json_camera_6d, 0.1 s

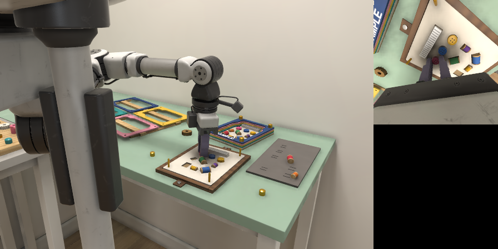R 45 71 803, -2 91 41, 17 40 -90, 17. Base. Camera 371, 1 -94 -35
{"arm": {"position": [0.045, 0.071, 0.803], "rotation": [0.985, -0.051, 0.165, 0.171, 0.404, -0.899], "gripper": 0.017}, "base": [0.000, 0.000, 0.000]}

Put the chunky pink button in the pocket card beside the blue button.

{"arm": {"position": [0.045, 0.072, 0.806], "rotation": [0.985, -0.056, 0.163, 0.173, 0.345, -0.922], "gripper": 0.009}, "base": [0.000, 0.000, 0.000]}
